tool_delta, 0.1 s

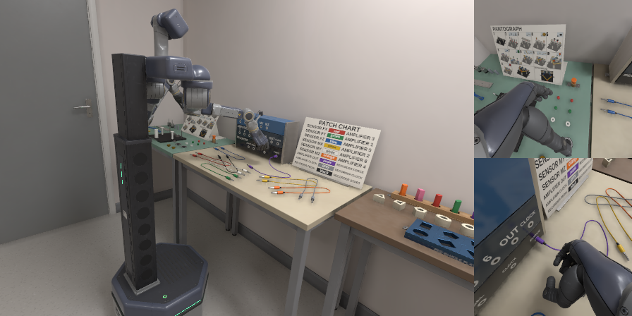R 164 399 1476, -3 82 58, 79 37 -49, 11, tips 17 28 106, 17 66 108, 7 43 74, -10 41 65, -22 39 59. L -333 245 1776, 36 90 -25, -23 -18 -96, 96, tips 15 12 123, 21 -106 124, 4 -106 125, -13 -107 122, -28 -104 102. Base. Camera 496, 2 30 95, 100 -6 0

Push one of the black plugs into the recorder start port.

R477460505501489475499t500500500i500499500m500500500r500499500l500500500 L500500500 B500500500
